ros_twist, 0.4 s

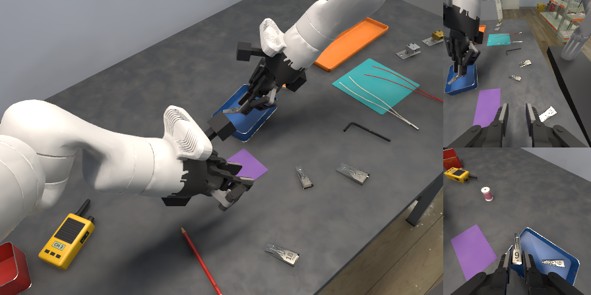R 619 -38 97, 32 51 -80, 84 -54 -1, 19. L 440 109 156, 0 -71 -70, -100 0 0, 28. Camera 146 272 640, 57 -28 -77, -52 -85 -8

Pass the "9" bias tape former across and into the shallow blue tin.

right_twist: {linear: {x: 0.058, y: -0.001, z: -0.044}, angular: {x: 0.00, y: 0.00, z: -0.24}}
right_gripper: {position: 0.000}
left_twist: {linear: {x: 0.000, y: 0.000, z: 0.000}, angular: {x: 0.00, y: 0.00, z: 0.00}}
left_gripper: {position: 0.028}
